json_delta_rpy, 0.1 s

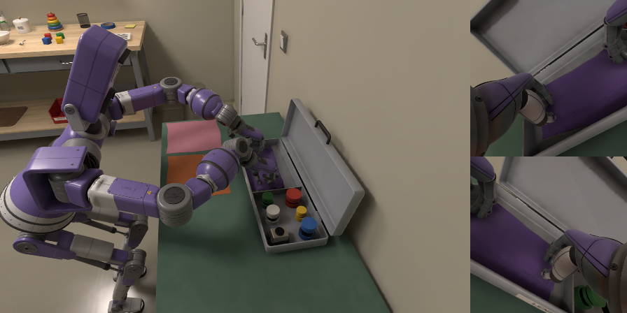R 705 -88 825, 7 0 -100, 100 0 7, 16, tips 15 31 124, 24 62 125, 6 62 125, -10 40 66. L 708 95 825, 7 0 -100, -100 0 -7, 17, tips 15 -31 124, 24 -62 125, 6 -63 125, -10 -40 66. Base. Camera 456 -856 1613, 13 76 -64, 99 -17 0

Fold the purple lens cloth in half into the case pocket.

{"right": {"position": {"x": -0.1, "y": 0.0, "z": 2.6}, "grip": 0.19}, "left": {"position": {"x": -0.1, "y": 0.0, "z": 2.2}, "grip": 0.20}}
